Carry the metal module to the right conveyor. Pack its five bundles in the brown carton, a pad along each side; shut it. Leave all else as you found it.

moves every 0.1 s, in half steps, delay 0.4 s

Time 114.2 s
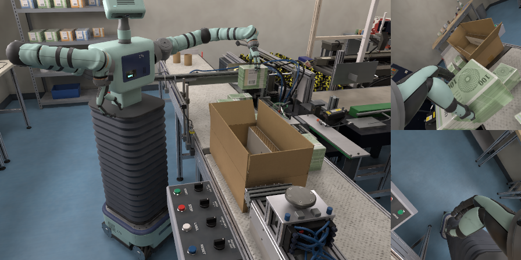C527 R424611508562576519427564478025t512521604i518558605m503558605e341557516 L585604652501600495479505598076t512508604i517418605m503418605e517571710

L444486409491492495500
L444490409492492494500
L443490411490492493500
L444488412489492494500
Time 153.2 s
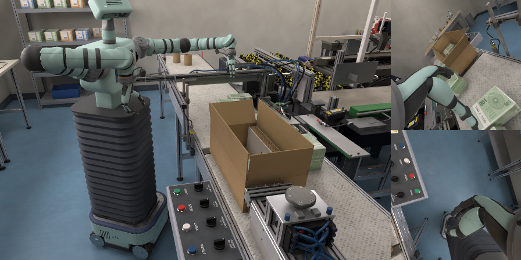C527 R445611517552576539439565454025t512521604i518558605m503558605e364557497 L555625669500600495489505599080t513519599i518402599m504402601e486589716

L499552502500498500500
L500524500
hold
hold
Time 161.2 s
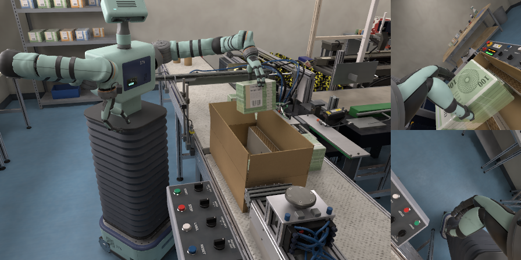C527 R435612476561576522428565475025t512521604i518558605m503558605e352557484 L562592530511597480476522595076t511507603i518418605m504418605e532572636

hold
Lt502462501
hold
L496494495
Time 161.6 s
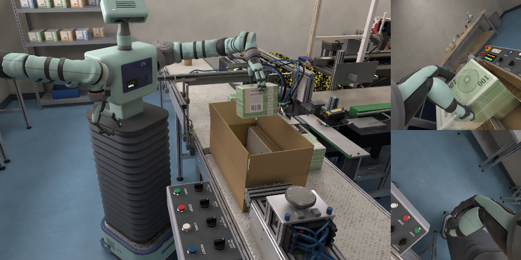C527 R431611472562576519427565478025t512521604i518558605m503558605e348557482 L560591520511597479480523595077t511508603i518418605m504418605e538572623

hold
Lt503462501
hold
L497490508
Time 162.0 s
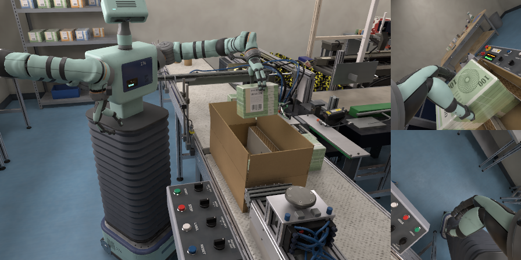C527 R431611472562576519427565478025t512521604i518558605m503558605e349557481 L561591520510597479480522595077t512508603i518419605m504418605e538572621

L498508503
L499530502
L498552503
L497566508498500499500
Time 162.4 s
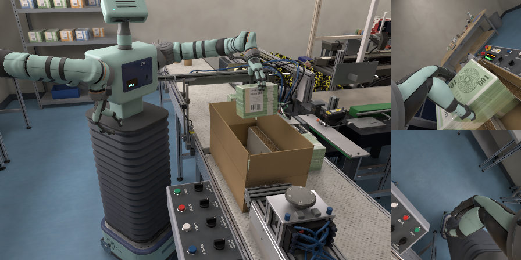C527 R431611472562576519427565478025t512521604i518558605m503558605e348557481 L560591521511597479480523595077t513508604i518419605m504418605e538572622

L497574510
L497576510497498500500
L497576508
L495572506498500499500
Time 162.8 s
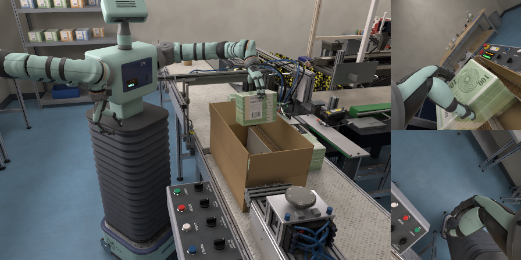C527 R431611472562576519427565478025t512521604i518558605m503558605e349557481 L561601521511597479480523595077t513508604i518419605m504418605e538576623

L496558505
L496538505498500499500
L496516505
L496498505
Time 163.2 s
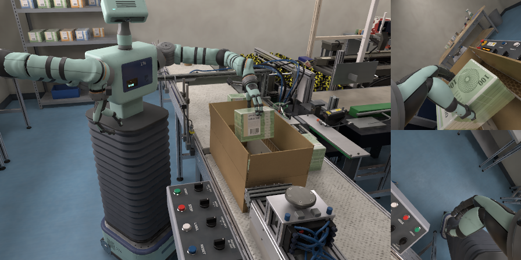C527 R431611472562576519427565478025t512521604i518558605m503558605e349557481 L561620522511597478479524595077t513508604i518419605m504418605e538586626

hold
hold
L497502500
L500512497
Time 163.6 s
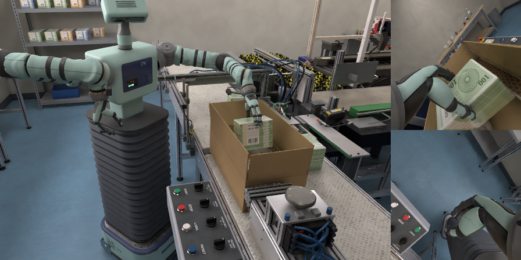C527 R431611472562576519427565478025t512521604i518558605m503558605e349557481 L561629522511597478480524595077t513508604i518419605m504418605e538592626

L500516497500502500500t500462500m499513500
L500512497
L497512500500500500500
L496512502
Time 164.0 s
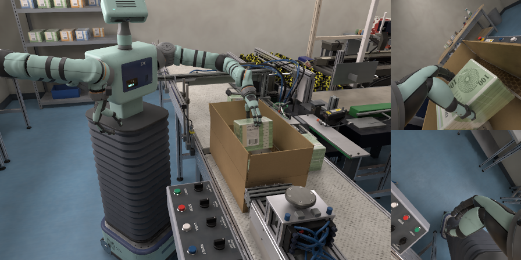C527 R431611472562576519427565478025t512521604i518558605m503558605e349557481 L561631522511597478480524595077t513508604i518419605m504418605e538593626

L498514503
L499512502
L499504502
hold
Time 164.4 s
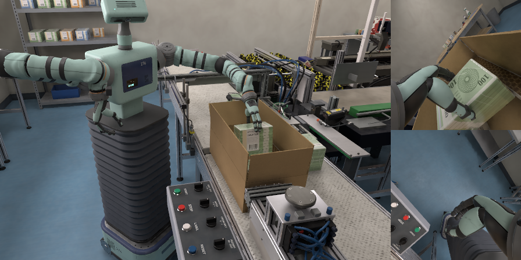C527 R431611472562576519427565478025t512521604i518558605m503558605e349557481 L561636520510597478480523595076t513508604i518418605m504418606e537596624

hold
hold
hold
hold
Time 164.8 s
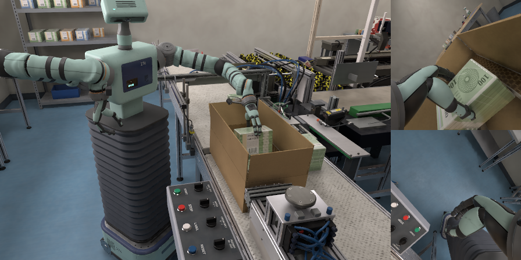C527 R431611472562576519427565478025t512521604i518558605m503558605e349557481 L561640520510597478480523595076t513508604i518418605m504418606e537598624

L496488505
hold
hold
hold
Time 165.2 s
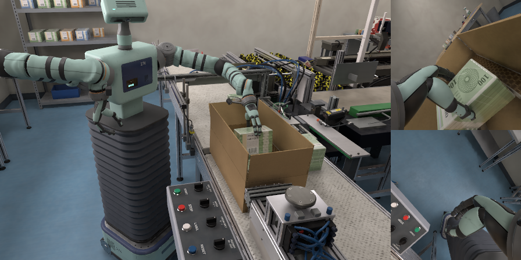C527 R431611472562576519427565478025t512521604i518558605m503558605e349557481 L561640520511597478480524595076t513508604i518418605m504418606e537598624

L497510500499500502500
L498532499
L500542500497500500500
L500542500
L499546502497500500500
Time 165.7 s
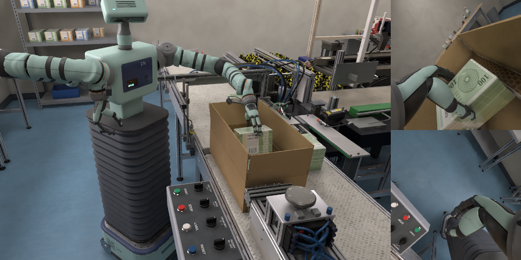C527 R431611472562576519427565478025t512521604i518558605m503558605e349557481 L561640520511597478480524595076t513508604i518418605m504418606e537598624

L497546500
L497538500
L497524500
L499518502e496508489
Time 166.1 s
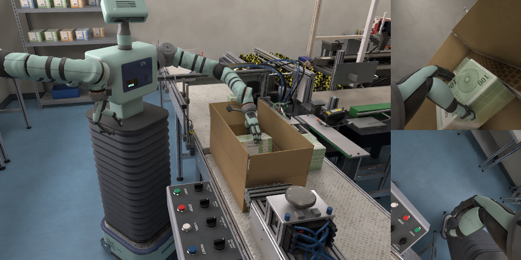C527 R431611472562576519427565478025t512521604i518558605m503558605e349557481 L562650519509597477480524595076t513508604i518418605m504418606e535604622

L499514502e496506489
L496506502e498504493
hold
hold
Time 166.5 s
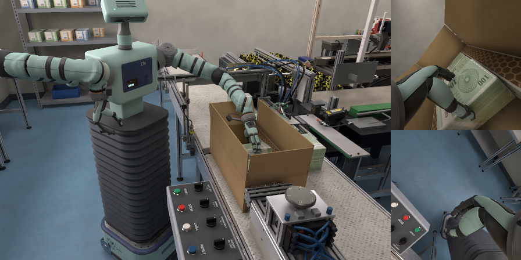C527 R431611472562576519427565478025t512521604i518558605m503558605e349557481 L562661519509597477480525595076t513508604i518418605m503418606e533610620

hold
L498500503t500471502i499520501m500510500
L498498506t500490502i500507501m500503500
Lt500501500i500499500m500499500
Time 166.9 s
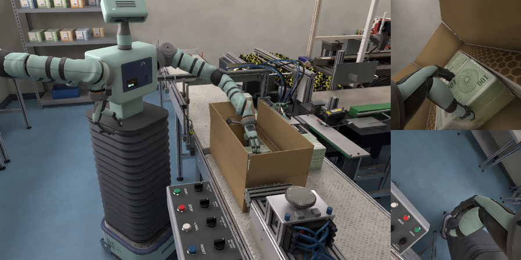C527 R431611472562576519427565478025t512521604i518558605m503558605e349557481 L562664518509597477480525595076t512508603i518418605m503418606e532610619

Lm500499500
L498494506t500502500i500499500m500499500
L497490508t500502500i500499501m500498500
L497480510t501504499i500497500m500495500
L497470510500500500500t501501499i500496499m500494499
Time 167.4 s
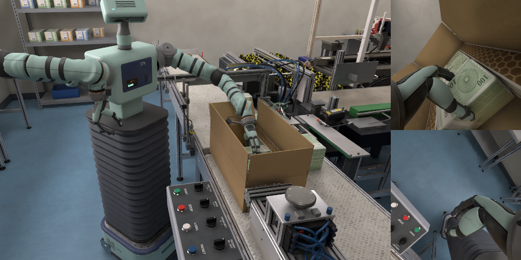C527 R431611472562576519427565478025t512521604i518558605m503558605e349557481 L561664519509597477480525595079t512509603i517417605m503417606e532610619

L496460512t501500500m500495499
L493452512t501498501i500499500m500499500
L495430509m500501500
L498406506
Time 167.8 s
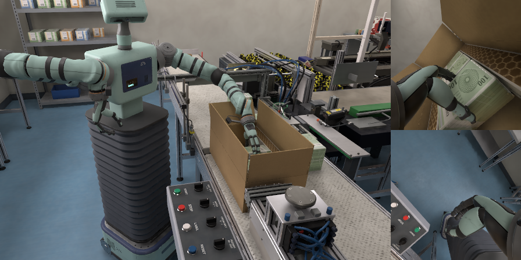C527 R431611472562576519427565478025t512521604i518558605m503558605e349557481 L561662519509597477480525595080t512512603i518412605m503413606e533610621

L498394503
L498390503
L498390503
L499392504
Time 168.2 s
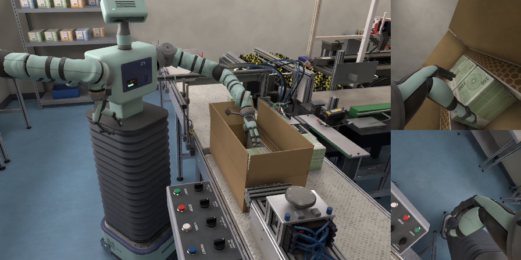C527 R431611472562576519427565478025t512521604i518558605m503558605e349557481 L561651521510597477480525595080t513512603i518411604m503409605e535604624

L507400520502500501500
L513414543
L523442568503502502500
L533472591506502502500e498474564
